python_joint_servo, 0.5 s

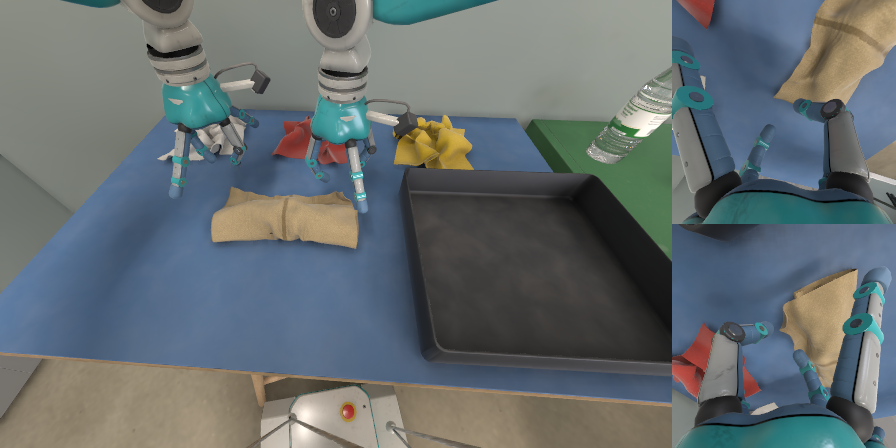R joints 68 21 -83 70 76 -72 -36, 472 -67 67, -2 1 -100, -18 98 1, 36, tips 0 -25 123, 91 0 113, 0 24 123, -93 0 111. L joints 72 26 -85 67 -98 70 -66, 513 121 83, 0 0 -100, -53 -85 0, 32, tips 0 23 123, 96 0 108, 0 -23 123, -94 0 111. Torso joints 556. Base. Head -9 52. Camera 151 -11 344, 61 -9 -79, -15 -99 0
right.servo_j([1.195, 0.362, -1.443, 1.225, 1.324, -1.263, -0.635])
right.gripper.move(0.036)
right.move_thumb(0.000, -0.025, 0.123)
right.move_index(0.091, 0.000, 0.113)
right.move_middle(0.000, 0.024, 0.123)
right.move_ring(-0.093, 0.000, 0.111)
left.servo_j([1.249, 0.459, -1.489, 1.166, -1.709, 1.219, -1.154])
left.gripper.move(0.032)
left.move_thumb(0.000, 0.023, 0.123)
left.move_index(0.096, 0.000, 0.108)
left.move_middle(0.000, -0.023, 0.123)
left.move_ring(-0.094, 0.000, 0.111)
torso.move(0.556)
base.move(0.000, 0.000, 0.000)
head.move(-0.150, 0.902)

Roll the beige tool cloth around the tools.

right.servo_j([1.187, 0.353, -1.446, 1.210, 1.319, -1.254, -0.640])
right.gripper.move(0.035)
right.move_index(0.096, 0.000, 0.109)
right.move_middle(0.000, 0.025, 0.123)
right.move_ring(-0.096, 0.000, 0.108)
left.servo_j([1.219, 0.400, -1.503, 1.076, -1.720, 1.185, -1.220])
left.move_thumb(0.000, 0.022, 0.123)
left.move_index(0.097, 0.000, 0.109)
left.move_ring(-0.097, 0.000, 0.107)
